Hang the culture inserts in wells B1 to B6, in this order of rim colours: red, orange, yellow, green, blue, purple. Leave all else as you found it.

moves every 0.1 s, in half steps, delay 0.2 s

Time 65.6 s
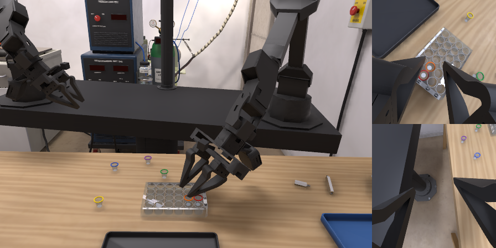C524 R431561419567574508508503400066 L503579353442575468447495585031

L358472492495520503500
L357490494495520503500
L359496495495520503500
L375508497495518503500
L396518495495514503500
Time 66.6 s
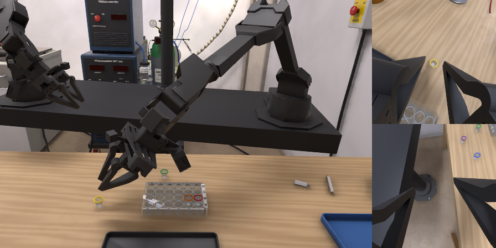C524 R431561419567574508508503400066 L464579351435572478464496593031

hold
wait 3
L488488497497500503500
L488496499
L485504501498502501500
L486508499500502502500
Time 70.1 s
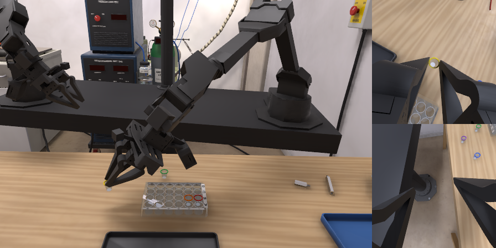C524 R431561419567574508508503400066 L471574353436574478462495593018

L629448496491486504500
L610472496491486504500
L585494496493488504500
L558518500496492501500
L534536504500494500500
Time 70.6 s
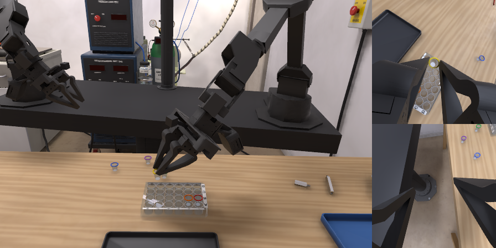C524 R431561419567574508508503400066 L495571353439575473456497590018

L518526502
L508518500
L505512497
hold
hold
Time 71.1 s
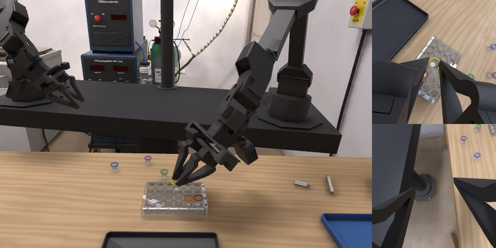C524 R431561419567574508508503400066 L501578354440575472454497589018

hold
hold
L506504493500498500500
L509512490
L511520488
L511524488
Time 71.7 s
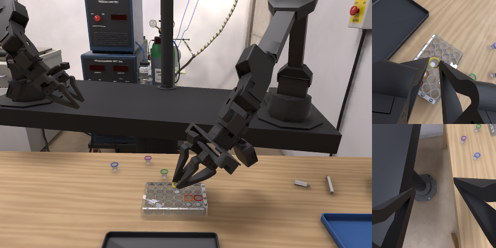C524 R431561419567574508508503400066 L502580354441576472454497589018

L509522490
L506518493
L503512495
hold
hold
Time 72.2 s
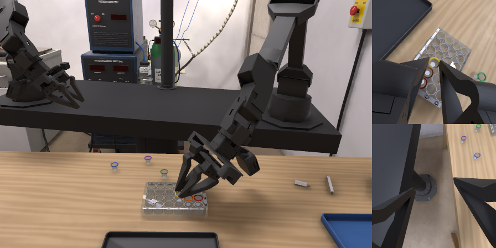C524 R431561419567574508508503400066 L503584353441576472454497589018

hold
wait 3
L501496494498498500506
hold
hold
hold
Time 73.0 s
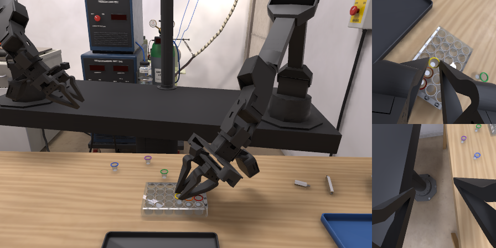C524 R431561419567574508508503400066 L503585353441576472454497589024

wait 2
L492456498495500505500
L483418504490502508500
L477390527490506508500
L468370554489510510500
L461382583489514512500
L457416603489514510500
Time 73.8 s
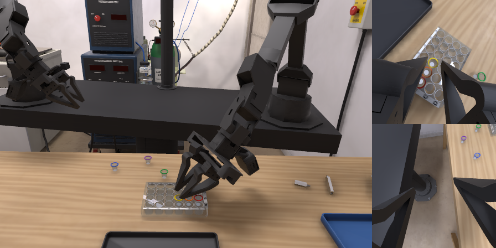C524 R431561419567574508508503400066 L502580355441575472454497589024

L458476605492514506500
L465526592495512503500
L479544563
L489540536
L496532516502498500500
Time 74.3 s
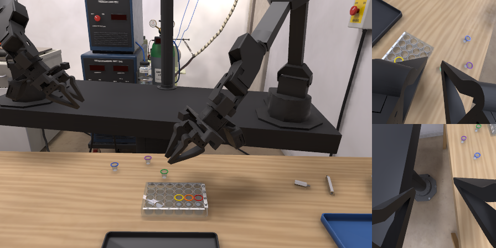C524 R431561419567574508508503400066 L495576373436573476463498593024

L497520505
L498508501502498500500
hold
hold
hold
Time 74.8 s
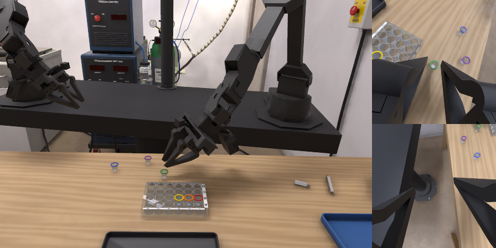C524 R431561419567574508508503400066 L494582376436573477464498593024

L498498500
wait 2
L498504501500500500507
L496512501
L495520503
L495524503
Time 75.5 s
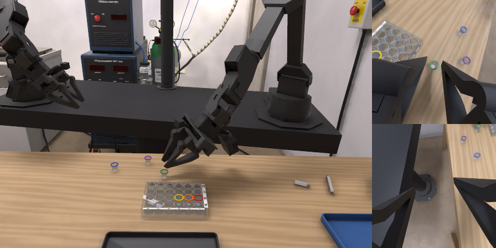C524 R431561419567574508508503400066 L494582376436573477464497593031

L497522503
L497518503
hold
L498506501
hold
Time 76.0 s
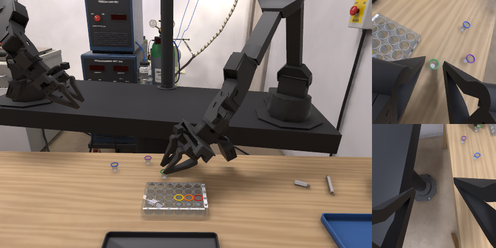C524 R431561419567574508508503400066 L493586377436573477464497593031

hold
L500500502
hold
hold
L500498502500500500486
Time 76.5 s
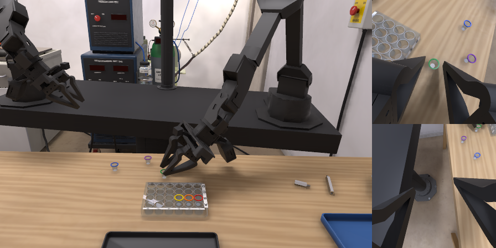C524 R431561419567574508508503400066 L493587377436573477464497593031

hold
hold
L498498500500500500497
hold
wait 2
L498498501500500500496
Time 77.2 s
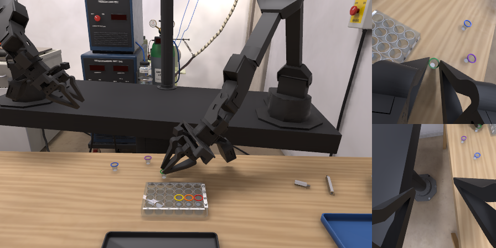C524 R431561419567574508508503400066 L493587377436573477463497593018

L498498501500500500508
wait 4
L492460492495502505500
L486420482492502508500
L488380466489500510500
L491350444489498512500
L503366412489494510500
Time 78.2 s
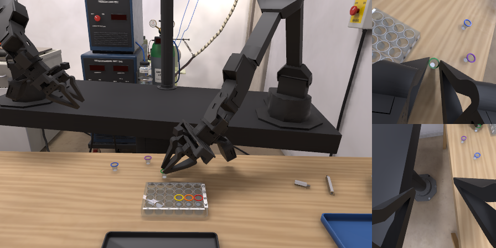C524 R431561419567574508508503400066 L493585377436574478463495593018

L515408388492492506500
L520454381495492503500
L519494389495492503500
L514528417498492501500
L506536442
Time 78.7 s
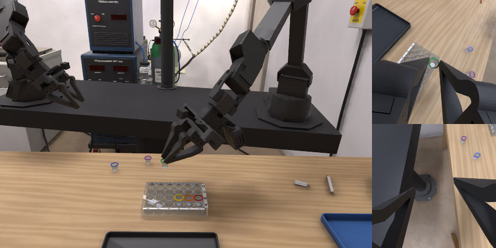C524 R431561419567574508508503400066 L496571359435572473458496591018

L501524463498496501500
L498510475
hold
hold
hold
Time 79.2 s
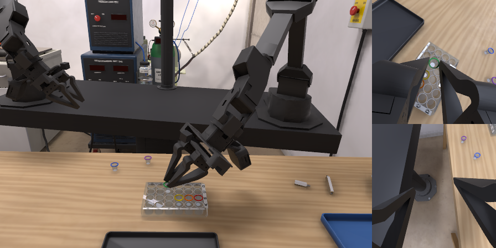C524 R431561419567574508508503400066 L497578353437572473457496590018

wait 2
L499494485498498501500
L502502484
L504512484500498500500
L501516486500498500500
L499512487500498500500
L497508489500498500500
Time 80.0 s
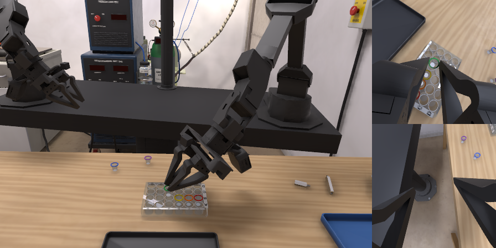C524 R431561419567574508508503400066 L498581353437573473456495590018

L497500489
L497496489
L497492489
hold
hold
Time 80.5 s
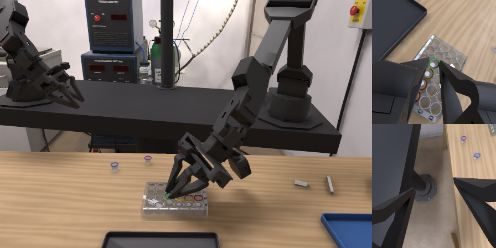C524 R431561419567574508508503400066 L498584353438574474456494589018

hold
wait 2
L497486489498498501513
hold
hold
L496486491495500503500
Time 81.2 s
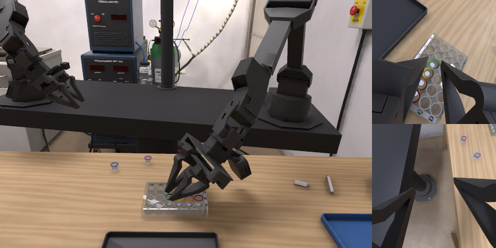C524 R431561419567574508508503400066 L498584353438574474455494589031

hold
hold
hold
hold
L492454492495500505500
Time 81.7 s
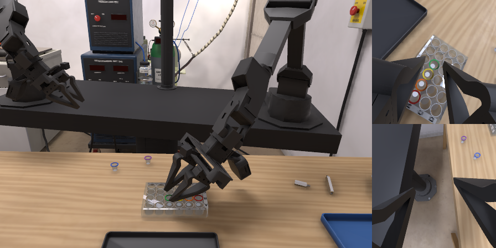C524 R431561419567574508508503400066 L498584352438574474456494590031

L483420496490502506500
L465394508490506508500
L442372525487512511500
L418374548485516513500
L403396571487518511500
L389430584489520510500
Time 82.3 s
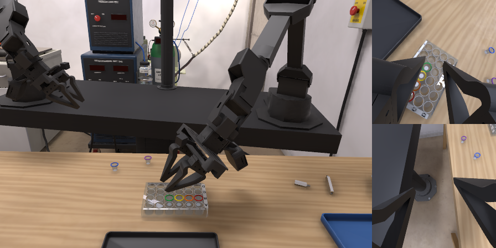C524 R431561419567574508508503400066 L493577356436573476459494591031

L382458587492522508500
L382472587490522508500
L389488586492520508500
L403512579494518507500
L419528563494514507500
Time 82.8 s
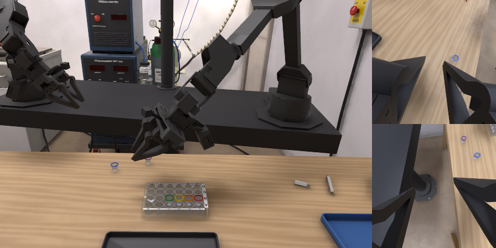C524 R431561419567574508508503400066 L473573373432571483472496596031

L439532539495510505500
L458530519
L474516504497502503500
hold
L489492493
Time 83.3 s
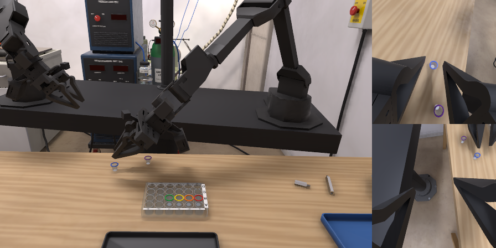C524 R431561419567574508508503400066 L463581383430570487479497598031

hold
hold
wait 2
L491490496
L491498496500500502500
L490506498
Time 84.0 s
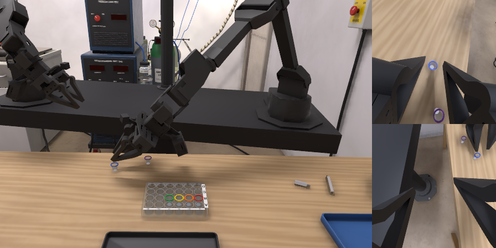C524 R431561419567574508508503400066 L463582383430570487480497598031

L490512498500500500500
L490508498500500500500
L491502496
L491496496
L491492496
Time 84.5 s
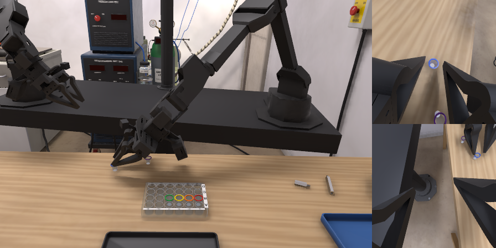C524 R431561419567574508508503400066 L463586383431571488479496598031

hold
hold
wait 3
L491488496497500503486
hold
hold
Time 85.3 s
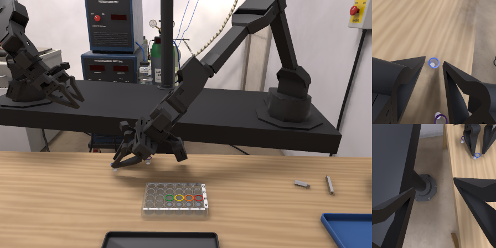C524 R431561419567574508508503400066 L462586383431571488479496598022

L491488496500500502497
hold
hold
hold
hold
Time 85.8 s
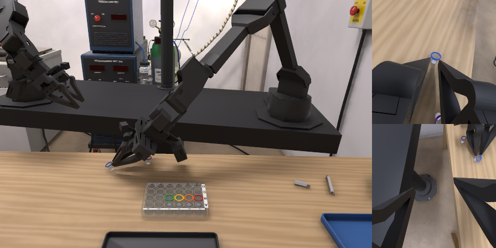C524 R431561419567574508508503400066 L462586383431571488479496598014

L493486496497500503517
hold
hold
L493486496
hold
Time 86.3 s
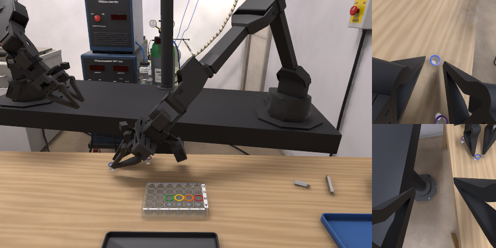C524 R431561419567574508508503400066 L462586383431571488480496598031

hold
L486488497
L482488498497502503500
hold
L484488496
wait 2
L488486497
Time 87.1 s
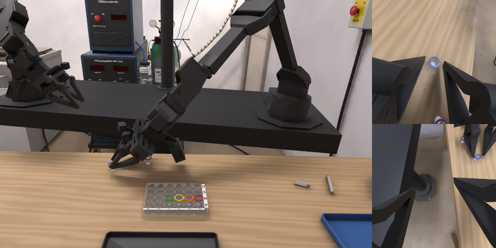C524 R431561419567574508508503400066 L461587383431571489480496598031

hold
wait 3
L490484498497500503485
hold
hold
hold
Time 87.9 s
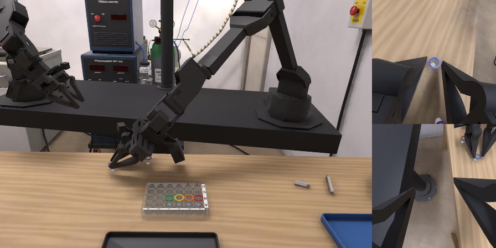C524 R431561419567574508508503400066 L461587383431571489480496598018

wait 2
L490450491496500507500
L489418485493500511500
L498396481493498511500
L510378476494498509500
L528366460494494509500
L547368443494490509500
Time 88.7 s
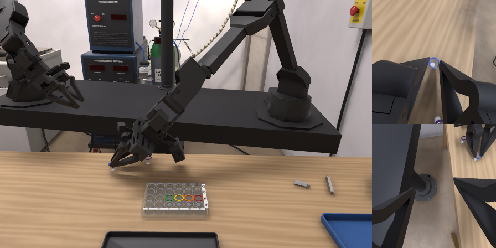C524 R431561419567574508508503400066 L461585382431571489480496598018

L565382425492488506500
L576398414492484506500
L582418409492484506500
L584438407493482504500
L585472414497484503500
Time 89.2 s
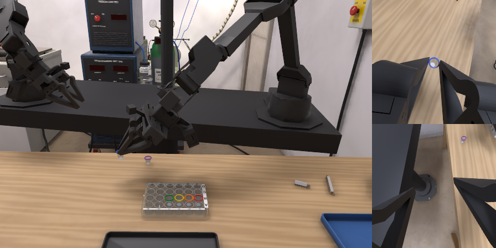C524 R431561419567574508508503400066 L472572372432571484473496596018

L581504421500484500500
L570518431500486500500
L557530444500486500500
L538540464
L522536477
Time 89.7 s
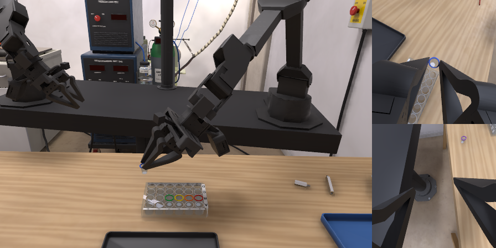C524 R431561419567574508508503400066 L487572356434572477463496593018

L509524488
hold
L503502495
hold
hold
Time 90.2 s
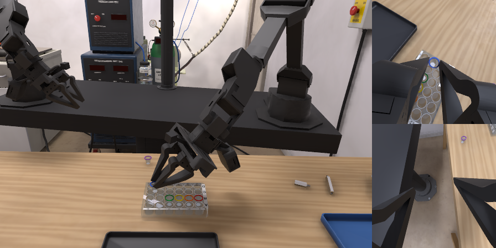C524 R431561419567574508508503400066 L490579353435572476461496592018

L501496496498498500500
hold
hold
hold
hold
L507498496
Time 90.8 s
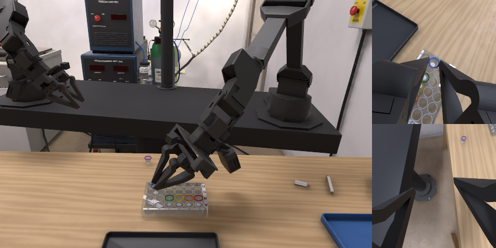C524 R431561419567574508508503400066 L491579353436572475460496592018

L516502494
L516504492
L514502491
L507500496
hold
L502498499
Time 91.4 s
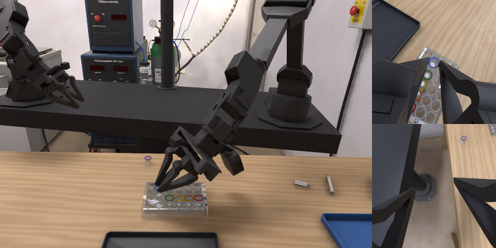C524 R431561419567574508508503400066 L493580352436572475460497592018

hold
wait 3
L500506500
L498514500
L498520500
L498518500
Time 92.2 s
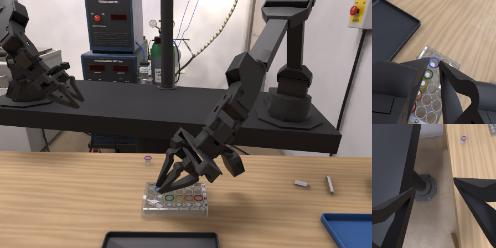C524 R431561419567574508508503400066 L493581352436572475460496592018

L498512501
hold
hold
hold
hold
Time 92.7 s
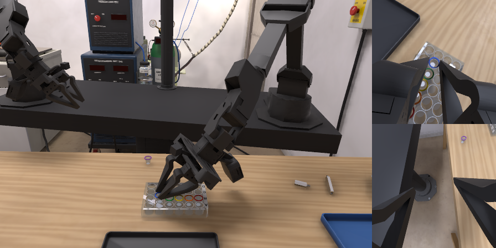C524 R431561419567574508508503400066 L493584353436572475460496592018

hold
hold
L498496500500500500513
hold
hold
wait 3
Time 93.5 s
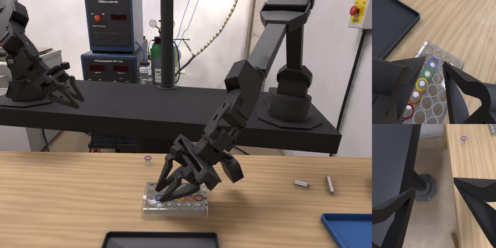C524 R431561419567574508508503400066 L493585353436573475460496592031

L492456500495502505500
L484422506492504506500
L476394531492508508500
L467372560489512510500
L459378593489516510500
L454400621490518508500
L453428637492520506500
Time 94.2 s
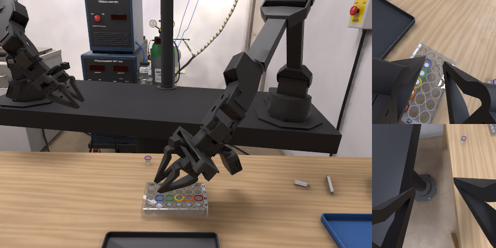C524 R431561419567574508508503400066 L491578358435572477463496593031

L454454641493518504500
L462492631495518503500
L472526615498514500500
L482538582498510500500
L488536549
